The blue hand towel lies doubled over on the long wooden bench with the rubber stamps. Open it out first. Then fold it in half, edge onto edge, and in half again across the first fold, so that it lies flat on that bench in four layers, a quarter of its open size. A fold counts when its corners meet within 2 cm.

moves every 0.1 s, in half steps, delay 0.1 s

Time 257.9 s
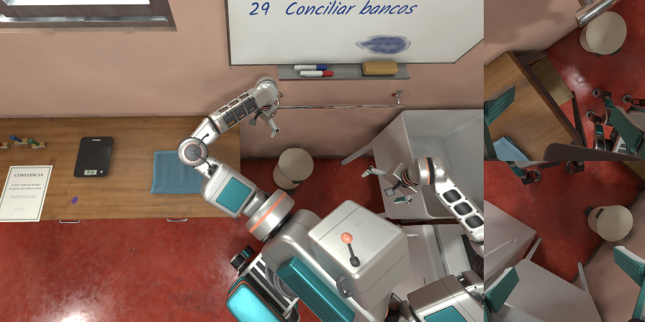C573 R637735298500600500428500569144e680681226 L517744373500600500572500431144e453686318

hold
L498494496502492501500
L492486491505480504500
L486474482507462508500
L479464477510448510500
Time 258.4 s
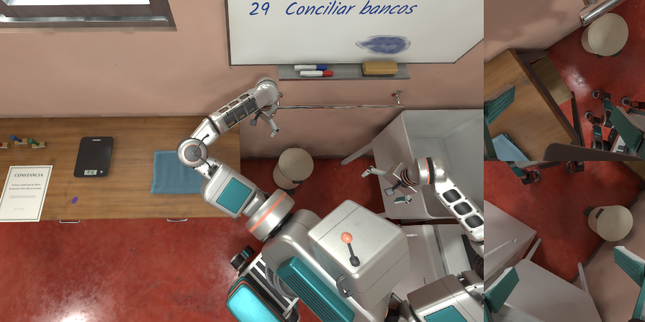C573 R637735298500600500428500569144e680681226 L516743372499600501576502435144e453685317

L476460472512438511500e522426434
L474458471513432510500e516440438
L473460470513430510500e508460449
L473462473512430507500e504474458
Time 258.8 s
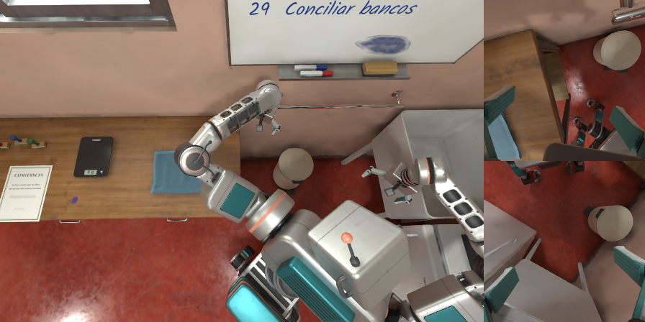C573 R637735298500600500428500569144e680681226 L512736367491599507595511470144e456673305

L472464474512430507500e501482466
L472466474511430506500e501484468
L472470477512428504500e499488472
L471472479510428503500
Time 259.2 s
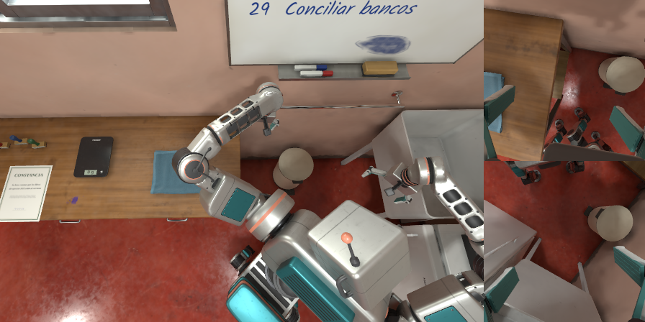C573 R637735298500600500428500569144e680681226 L508731364486599509599514504144e456671301

L472476481513430500500
L472482484513434500500e537444430
L474484485514436498500e531456438
L472486487514434498500e517474453
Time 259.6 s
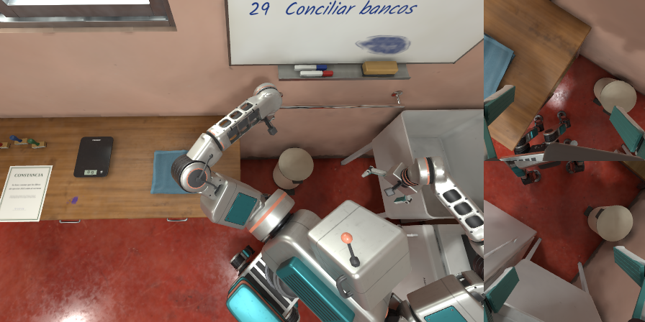C573 R637735298500600500428500569144e680681226 L503727361482598509590513542144e458665293

L471484489517432498500e497496470
L470486490517430498500e487506480
L470486493517430498500e486508485
L472488494517432498500e487510488
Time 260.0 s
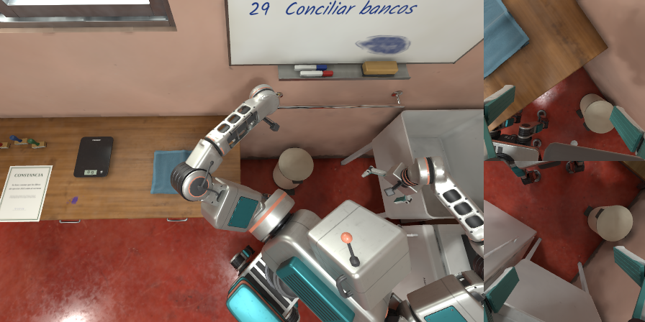C573 R637735298500600500428500569144e680681226 L498725359479597511564505576144e459663286

L474492495516436499500e490508490
L478494496514446501500e492508491
L482496497510460500500e495504494
L491496498507478500500e495502496
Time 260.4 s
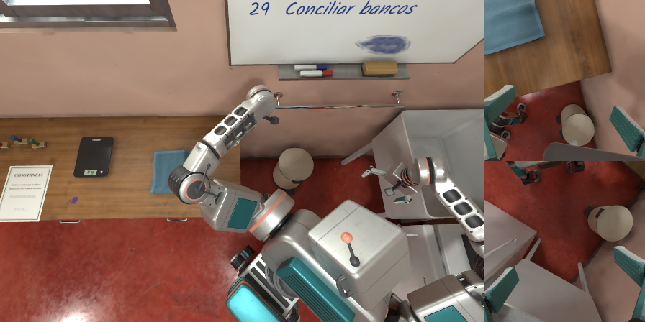C573 R637735298500600500428500569144e680681226 L495724358477597512539499592144e458664285

L496498499503490500500
L500500500
hold
hold
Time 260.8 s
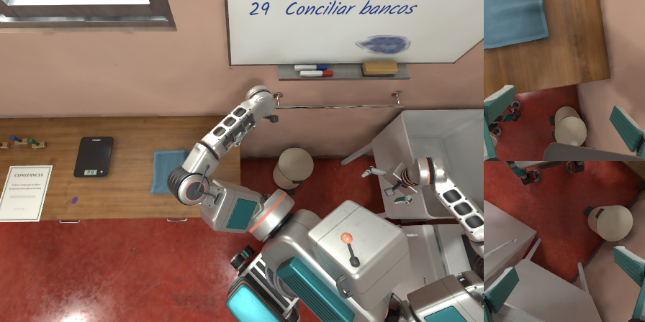C573 R637735298500600500428500569144e680681226 L494723358476596512533497594144e457664284

hold
E500499
E497486
E491459
E483424
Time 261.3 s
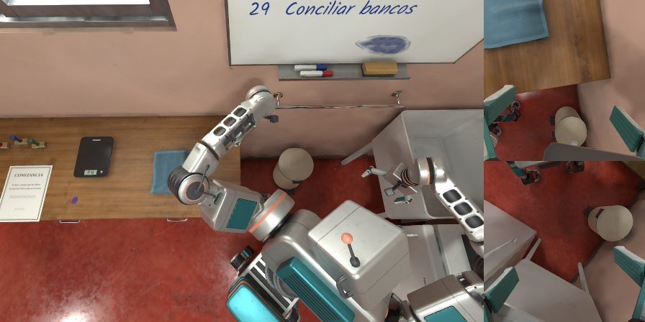C573 R637735298500600500428500569144e680681226 L494723358476596512533497594144e457664284

E476396
E473383
E475391
E481417
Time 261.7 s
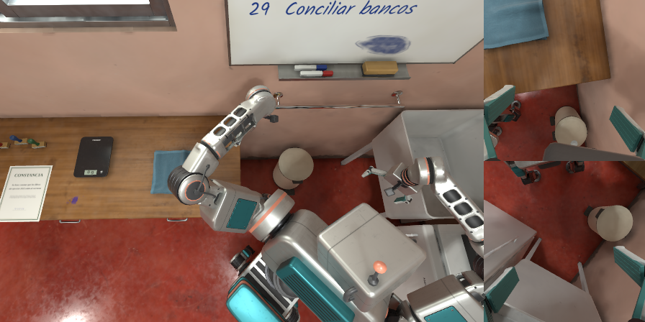C573 R637735298500600500428500569144e680681226 L494723358476596512533497594144e457664284

hold
hold
hold
hold
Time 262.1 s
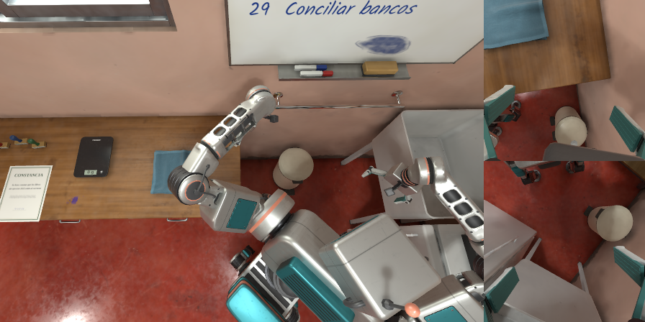C573 R637735298500600500428500569144e680681226 L494723358476596512533497594144e457664285

hold
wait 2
R500496500 L498498499
R498486499501500498500e494486494 L498490499501500498500e496492495
R496474498e484470487 L496478498e493480492
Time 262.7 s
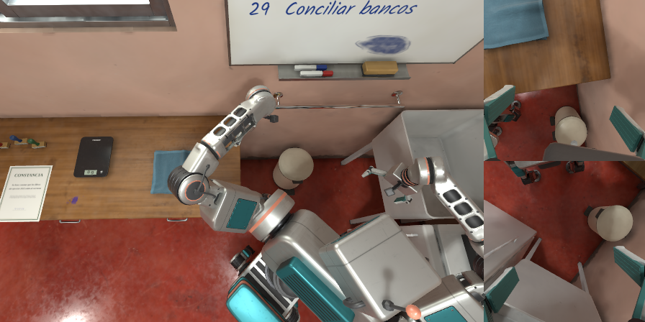C573 R637735298500600500428500569144e680681226 L494723358476596512533497594144e457664284

R496458495e476452481 L496462495504500497500e491462491
R496446495503500499500e469440477 L496450495e491444491
R497438496503500499500e463432476 L497440496e496430491
R498430499e460428477 L496432498e503420490
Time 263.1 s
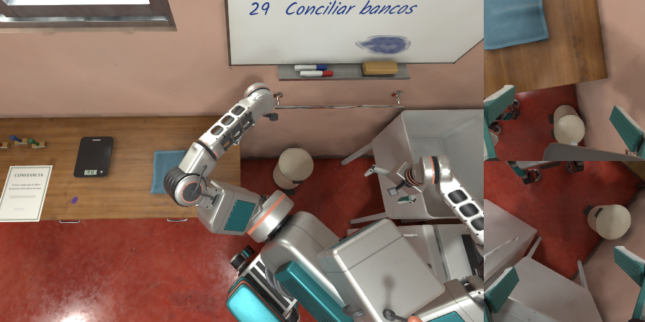C573 R637726297501600501428500569144e675671222 L493716357477596513533495594144e456657282

R500432500e459432478 L498434499e505420491
R500438500e462436482 L500438500501500498500e502424492
R500444500e466440484 L500444500e499428497
R502446501e467442485 L502446501e498430499
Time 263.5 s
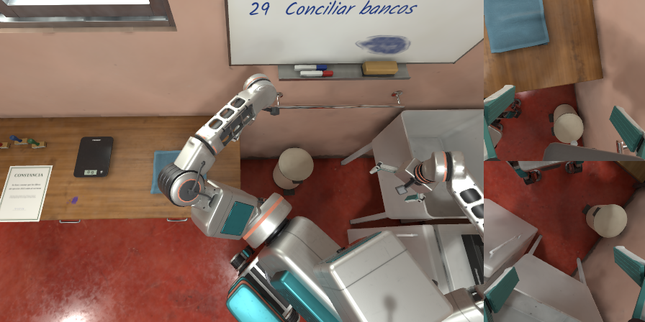C573 R636716297501600502428500569144e669661219 L493705357478597513533494594144e456644281

R500444500e468442488 L500444500e500430500
R500446500e470444489 L502446501e499432502
R502446501e472444489 L502444501e501432503
R502450501e474446493 L502448501499500502500e500434504
